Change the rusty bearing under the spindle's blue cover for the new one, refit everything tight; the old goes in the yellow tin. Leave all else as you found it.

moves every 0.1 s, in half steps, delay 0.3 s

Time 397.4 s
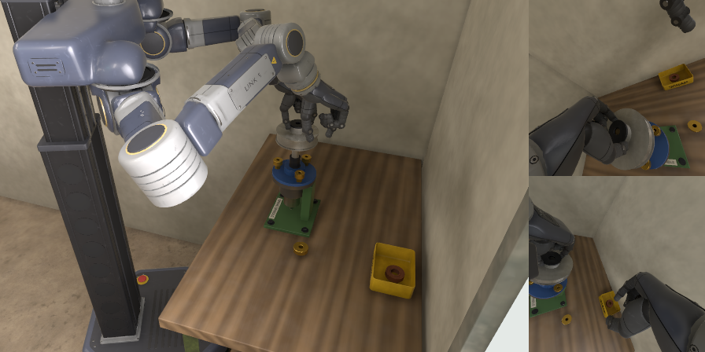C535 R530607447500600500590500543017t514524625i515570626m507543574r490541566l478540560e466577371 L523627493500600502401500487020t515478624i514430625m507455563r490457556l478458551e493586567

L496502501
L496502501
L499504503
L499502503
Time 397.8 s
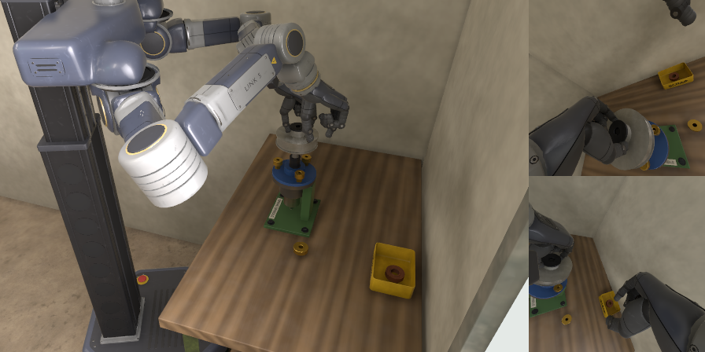C535 R530607447500600500590500543017t514524625i515570626m507543574r490541566l478540560e466577371 L523630493500600502401500487020t515478624i514430625m507455563r490457556l478458551e493587567

hold
L496494501
hold
hold
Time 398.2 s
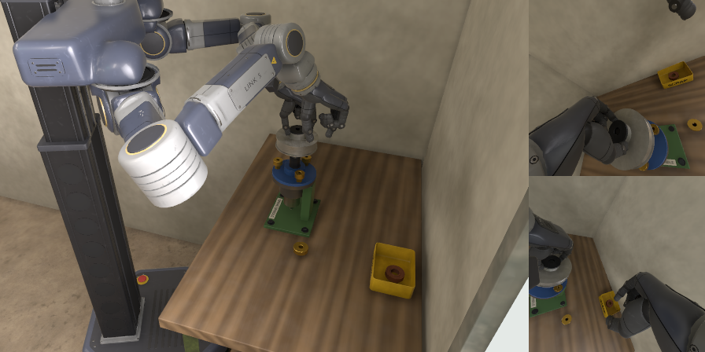C535 R530607447500600500590500543017t514524625i515570626m507543574r490541566l478540560e466577371 L523632493500600502401500488020t515478624i514430625m507455563r490457556l478458551e493589567

L496508501e501498502
L497520503
L497524503
L496520501
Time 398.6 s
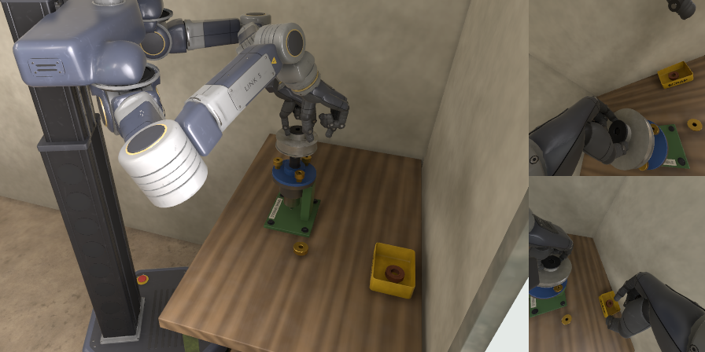C535 R530607447500600500590500543017t514524625i515570626m507543574r490541566l478540560e466577371 L523632493500600502401500487020t515478624i514430625m507455563r490457556l478458551e493589567

L496508501
L498498501
hold
hold
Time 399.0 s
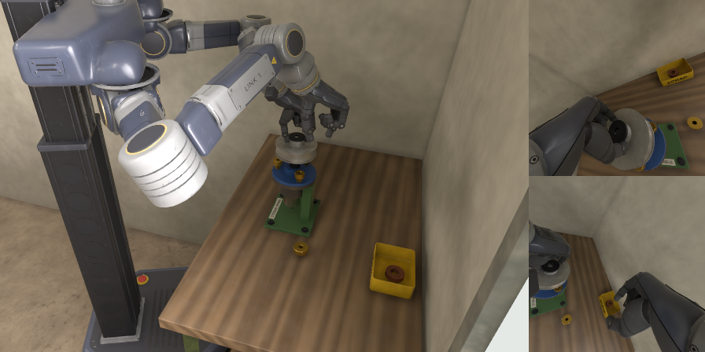C535 R530607447500600500590500543017t514524625i515570626m507543574r490541566l478540560e466577371 L523638494500600502401500487020t515478624i514430625m507455563r490457556l478458551e493591568

Lt500472491i505528490
hold
L496498501
L497502503
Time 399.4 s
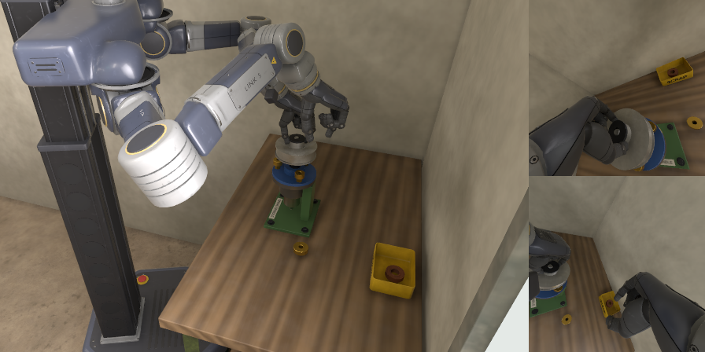C535 R530607447500600500590500543017t514524625i515570626m507543574r490541566l478540560e466577371 L523638493500600502401500487020t514478624i514430625m507455563r490457556l478458551e492591567

L497504503
L499504503t504472492
L499506503
L497506503
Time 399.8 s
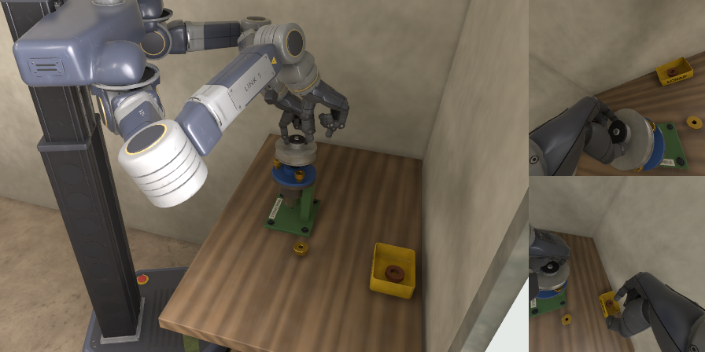C535 R530607447500600500590500543017t514524625i515570626m507543574r490541566l478540560e466577371 L523639493500600502401500488020t512478624i515430625m507455563r490457556l478458551e492592568

L497494503
hold
hold
Lt505471491
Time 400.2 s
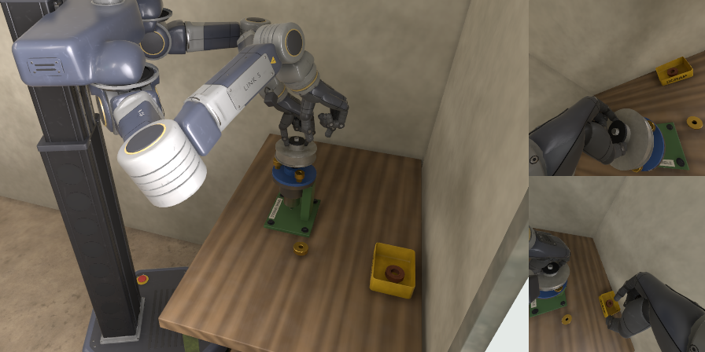C535 R530607447500600500590500543017t514524625i515570626m507543574r490541566l478540560e466577371 L523640493500600502401500487020t512478624i515430625m507455563r490457556l478458551e492593568

hold
hold
hold
hold
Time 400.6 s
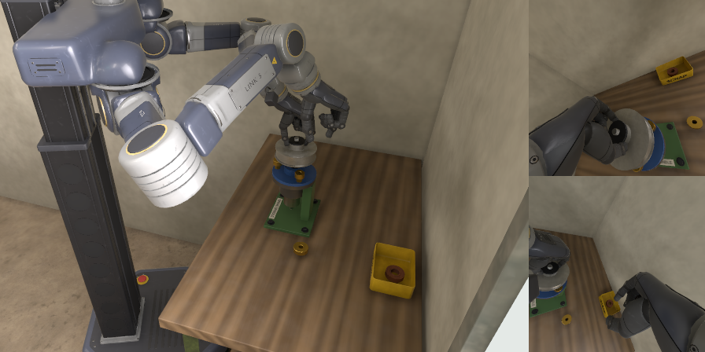C535 R530607447500600500590500543017t514524625i515570626m507543574r490541566l478540560e466577371 L523640493500600502401500487021t513478624i515430625m507455563r490457556l478458551e492593568

hold
R499514490500502500500t501492500i500508500 L498500501t502485497i502514497
R501532477500504500500t501490500i500510500 Lt500501500i500501500
R503550463500506500500t500491500 L496498501t500501500i500498500
R504564453500506500500e465544482 L498496501t500503500i500498500
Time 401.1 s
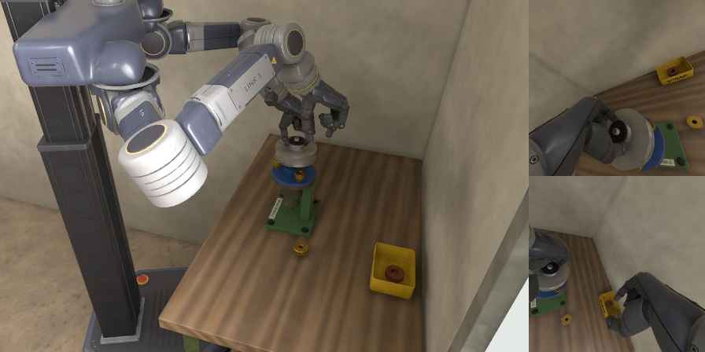C535 R530607447500600500590500543017t514524625i515570626m507543574r490541566l478540560e466577371 L523640494500600502401500487021t514478624i515430625m507455563r490457556l478458551e492593568

R506574446500508500500e459546482 L498482501t500503500i500497500
R506578446499510498500e458548486 L497466503t501507500i500493500m500501503r500501502l500501501
R504584459499510498500e465552490 L497454503t501509500i500490500m500501507r500503503l501503503
R499590477500510500500e475552495 L497450503t501506500i500492500m500502507r500502506l500501504
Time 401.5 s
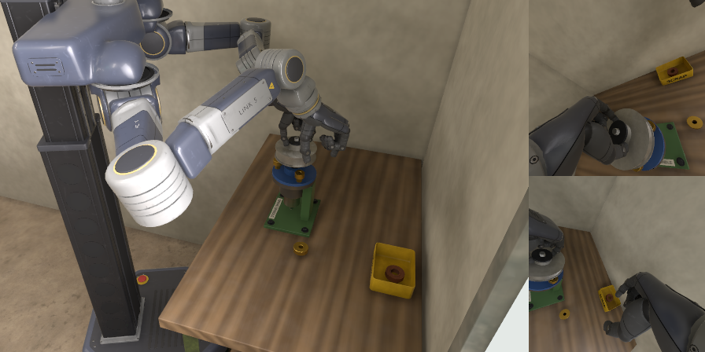C535 R531618439499600500592501539032t515515625i515579626m507543574r490541566l478540560e460585368 L523640493500600502401500487024t514481624i515428625m507455563r490457556l478458551e492593568

R496594501500510500500e495550506 L498454501i500496500m499501507r500501504l500501503
R494594521497510499500 L499462503m499500505r500500503l501501506
R491590538497510499500 L499478503r500500502
R490586547500510500500 Lm500499502r500500502
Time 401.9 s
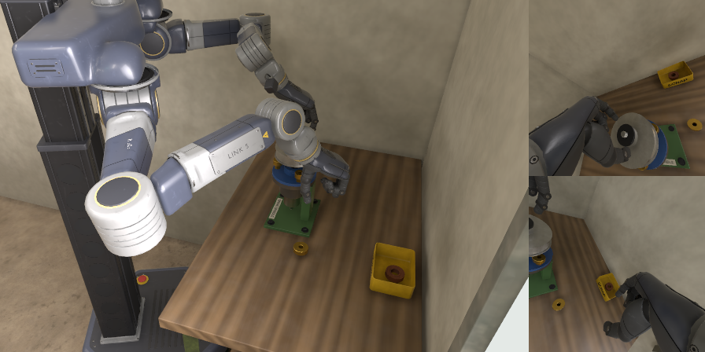C535 R533637429499600501595500532032t515514625i515579626m507543574r490541566l478540560e452596366 L523631493500600502401500487037t515489624i515419626m507457569r490460559l478460553e493588567

R490584549500510500500 Lt500499500r500500502
R490586547499510498500e522562531 Lr500500502
R490586547499510498500 Lr500500502
R490584547499508498500 Lr500500502
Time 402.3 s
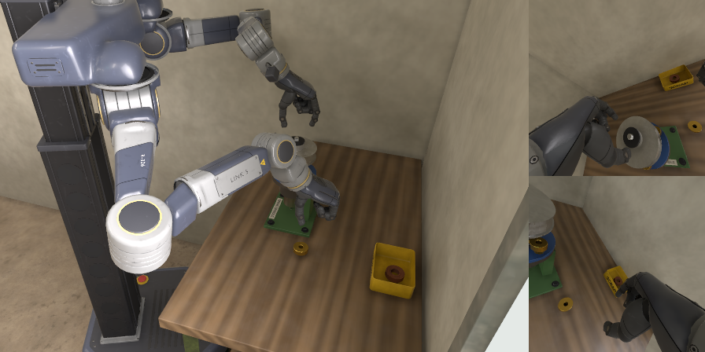C535 R531658436499600500597501525032t515514625i515579626m507543574r490541566l478540560e455609369 L523625493500600502401500487037t515490624i515418626m506457574r490460563l479461559e493586567

R491578545500508500500
R492570540500508500500
R493554530499506498500e508538531
R494534521499504498500 L496498501
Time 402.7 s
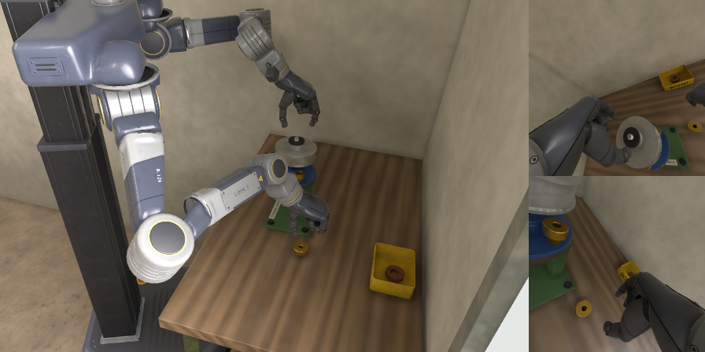C535 R530678447500600500598500518032t515514625i515579626m507543574r490541566l478540560e459624377 L523626493500600502401500487037t515489624i515418626m506456574r490460565l479461559e493586567

R495516512
hold
hold
hold
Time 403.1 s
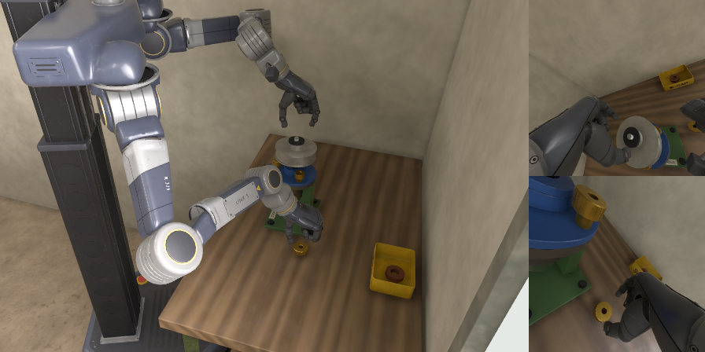C535 R528690454500600500599500513032t515514625i515579626m507543574r490541566l478540560e460633383 L523626494500600502401500487037t515489624i515418626m506456574r490460566l479461559e493586567

hold
hold
R498496501 L499500503
hold
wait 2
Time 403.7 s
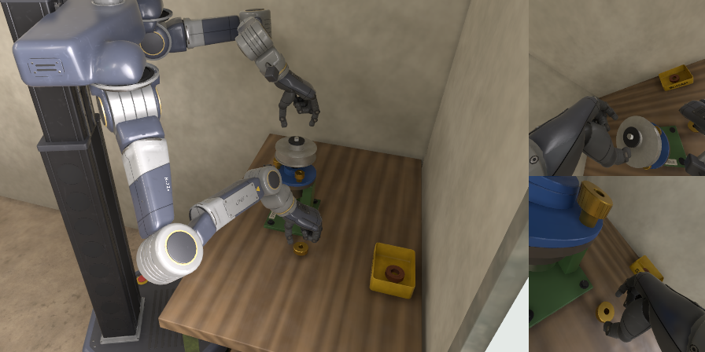C535 R528691454500600500599500513032t515514625i515579626m507543574r490541566l478540560e460633384 L523625493500600502401500487037t515489624i515418626m506456574r490460566l479461559e493586567

R496510501
R495520504498502501500
R497524503
R499522503
R498520501
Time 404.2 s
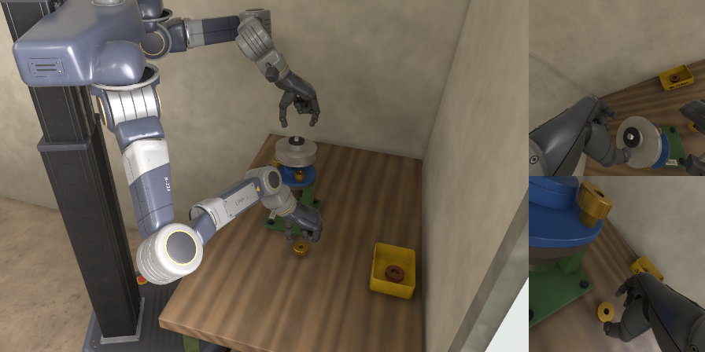C535 R528692454500600500599500513032t515514625i515579626m507543574r490541566l478540560e459634384 L523626494500600502401500487037t515489624i515418626m506456574r490460566l479461559e493586567

R498518501
R498510501
hold
hold
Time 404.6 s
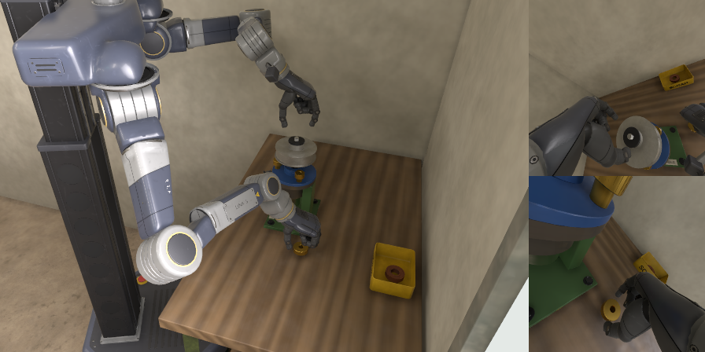C535 R528697454499600500599501512032t515514625i515579626m507543574r490541566l478540560e459636385 L523626494500600502401500487037t515489624i515418626m506456574r490460566l479461559e493586567

Rt500507500i500495500
hold
Ri500495500
Rt500505500i500494500
Rt500499500i500494500
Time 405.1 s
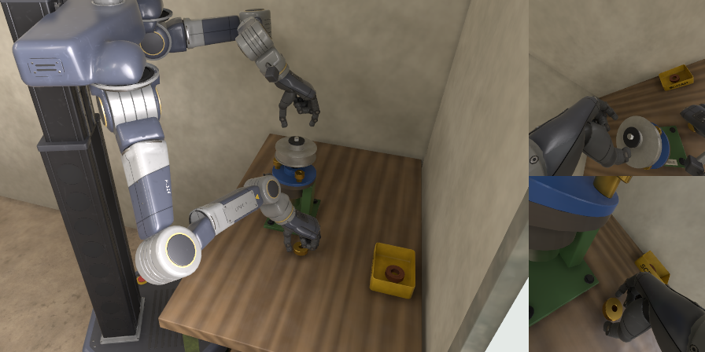C535 R528698454500600500599501512031t515515625i515579626m507543574r490541566l478540560e458637386 L523626494500600502401500487037t515489624i515418626m506456574r490460566l479461559e493586567

Ri500494500
Rt500502499i500498499
Rt501509498i501494498m500500499r500500499l501500499
Rt501515497i501489497m500500497r500500497l501500497
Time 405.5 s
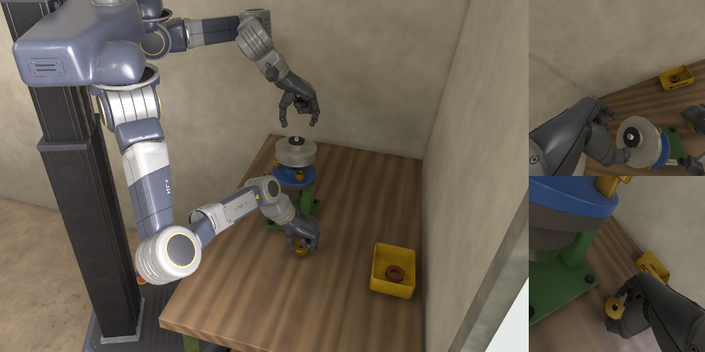C535 R528698454500600500599501512021t515521625i515572626m507543574r490541566l478540560e458637386 L523626494500600502401500487037t515489624i515418626m506456574r490460566l479461559e493586567

Rt501516497i502486497
Rm500500497r500500497
Rt501514498i502486497m500500497r500500497l501500498
Rm500500497l501500498
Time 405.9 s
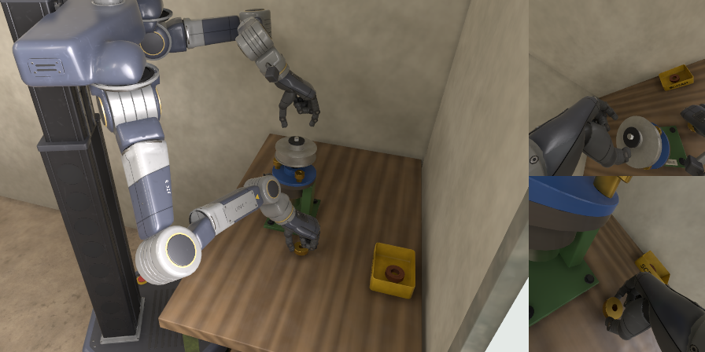C535 R528698454499600500599501512019t515522624i515570625m507543572r490541564l479540558e458637386 L523626494500600502401500487037t515489624i515418626m506456574r490460566l479461559e493586567

Rm500500497r500500497l500500498
Rt501514497m500500497r500500497l500500498
R498490501 L497504511
R498476501500498500500m500500497r500501497l500501498 L494512527
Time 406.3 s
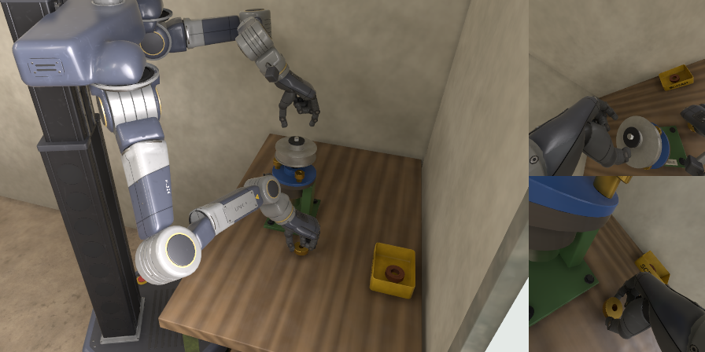C535 R528698454500600500599500512019t515523625i516570625m507543569r490540561l479540555e458637386 L523626494500600502401500487037t515489624i515418626m506456574r490460566l479461559e493586567

R497458505500488500500 L491522545
R497438511500476500500e528452475 L488532561e472516559
R497422518500464500500m500501498r500501498l500501498e536430468 L489538571e465518568
R496410520500456500500e542412466 L489544573e459526570
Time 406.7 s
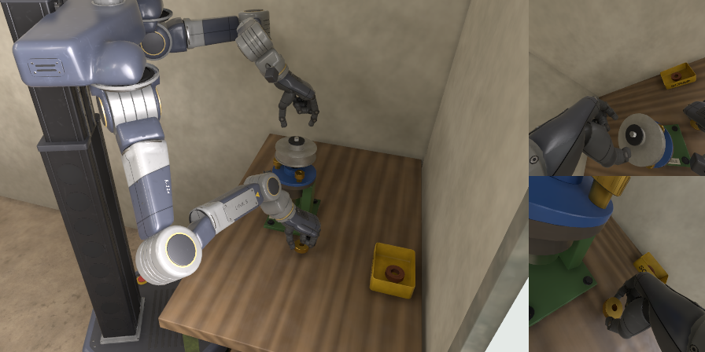C535 R528695454499600500599501514019t515523625i516570625m507544565r490541558l478540553e459636385 L523628497500600502401500487037t515489624i515418626m506456574r490460566l479461559e492587569

R495400523500450500500e542400468 L488548569e453528565
R494398521500448500500r500502499e538392475 L488550567
R496398520500448500500e533394483 L489552564
R496400520500450500500e524406490 L490556560
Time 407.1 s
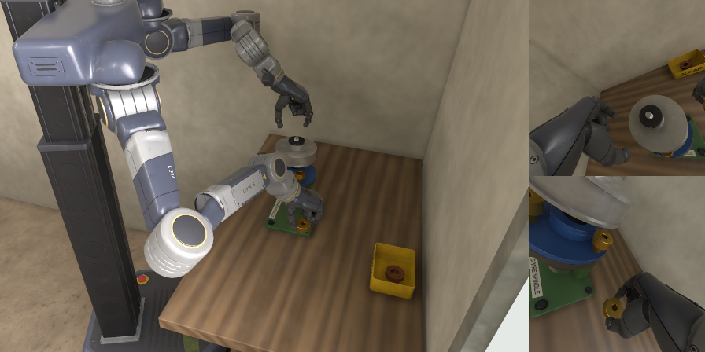C535 R528677458499600499591501542019t515523625i516570625m507544563r490542556l478542551e466621379 L521637512500600502401500487037t515489624i515418626m506456574r490460566l479461559e484592584

R496400522503448501500 L491558557
R496400522503448501500 L490560556
R494404529500446500500 L490562554
R492412542500438500500 L491560551e448520529
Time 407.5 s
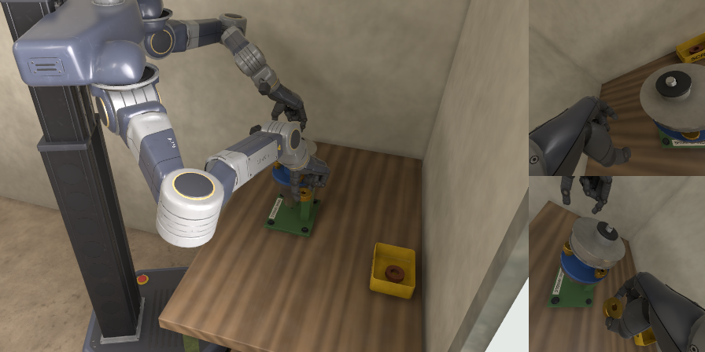C535 R527655462500600499567501574019t515523625i516570625m507545563r490543555l478542551e473599374 L519649526500600502401500488037t515489624i515418626m506456574r490460566l479461559e473598597

R490430560501434502500 L493550544e459512521
R486454576501432502500 L494536533e469510514
R486474582500434500500 L496522520
R486488582500440500500e568510583
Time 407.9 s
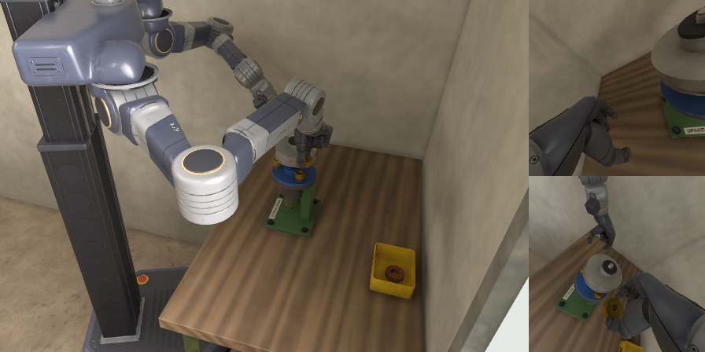C535 R526635470501600499529500596019t515523625i516570625m507545563r490543555l478542551e479590378 L517663538500600502401500487037t515489624i515418626m506456574r490460566l479461559e460604605

R487496571500450500500t502514497m500501500e556504579 L498500501502500499500
R489500552502464499500e538500559
R493500530502480499500e520506536 L497498499
R497498509500492500500e510500518
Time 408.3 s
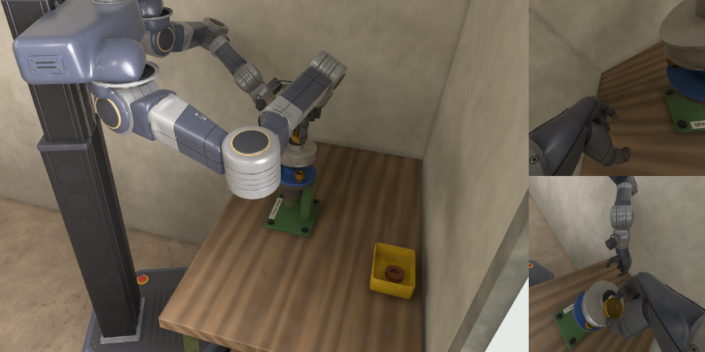C535 R524630489500600499481501598019t515523625i516570625m507545563r490543555l478542551e495591394 L517667541500600502401500487037t515489624i515418626m506456574r490460566l479461559e455605607

Re504500507
hold
hold
hold
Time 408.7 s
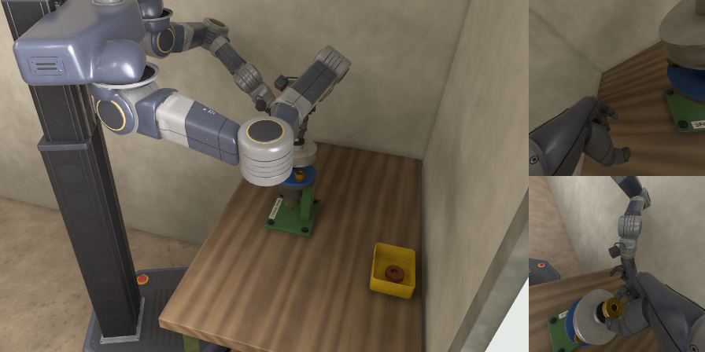C535 R523631494500600499467501594020t515523625i516570625m507545563r490543555l478542551e501591403 L517667542500600503401500487037t515489624i515418626m506456574r490460566l479461559e456606607

L497500499
R497500497 L497500497
hold
hold
hold
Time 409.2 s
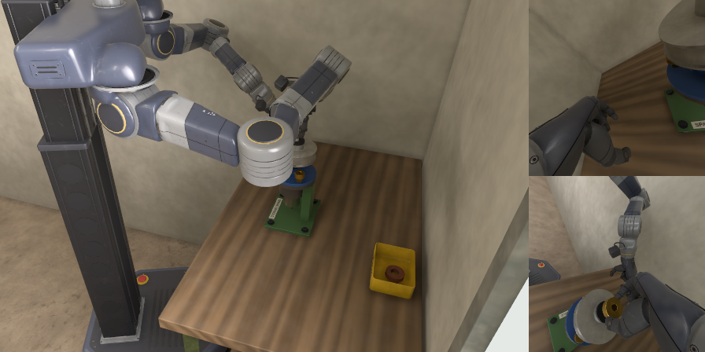C535 R523630494500600500467500595020t515523625i516570625m507545563r490543555l478542551e501591403 L517667541500600503401500487037t515489624i515418626m506456574r490460566l479461559e456606607

R498498501
R500500500
R500502500
R498502501
R498502501
R497498499
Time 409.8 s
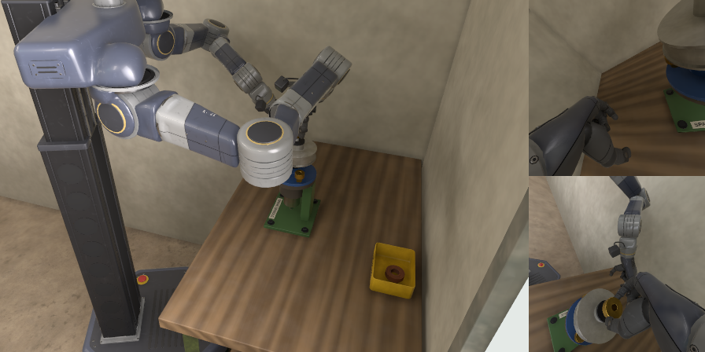C535 R523631494500600500468500595020t515523625i516570625m507545563r490543555l478542551e501592403 L517667541500600503401500487037t515489624i515418626m506456574r490460566l479461559e456607607

R497496499
hold
hold
hold
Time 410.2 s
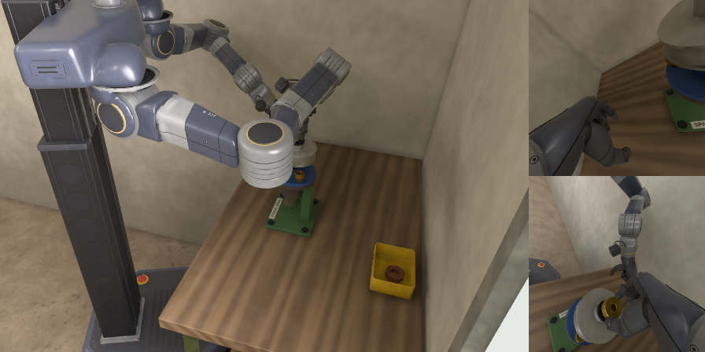C535 R523631494500600500468500595020t516523625i516569625m507545563r490543555l478542551e501592403 L517667541500600503401500487037t515489624i515418626m506456574r490460566l479461559e456607607

hold
R497498499500504500500
R497502499500516500500
R499502498500550500500
R499500496500582500500e474466456
R499500496500586500500e470428459
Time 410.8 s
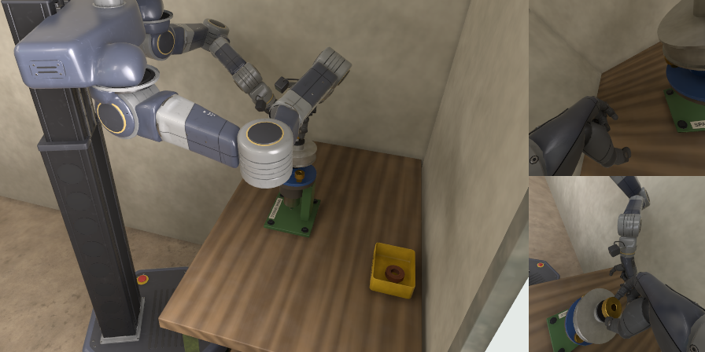C535 R523631494500600500469500595020t516523625i516569625m507545563r490543555l478542551e501592403 L517667541500600503401500487037t515489624i515418626m506456574r490460566l479461559e456606607

R499500498502580499500
R497500499500578500500
R497500497500576500500e497446511
R497500497501574502500e513492521
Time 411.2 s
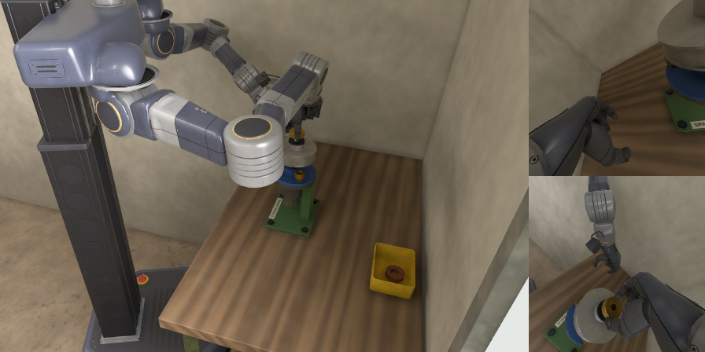C535 R523632494500600500519500598020t515523625i516569625m507545563r490543555l478542551e495584395 L517667541500600503401500487037t515489624i515418626m506456574r490460566l479461559e456607607

R497500497501580502500e532538534
R497498497500592500500e542528560
R499496498500570500500
R497496499499530498500
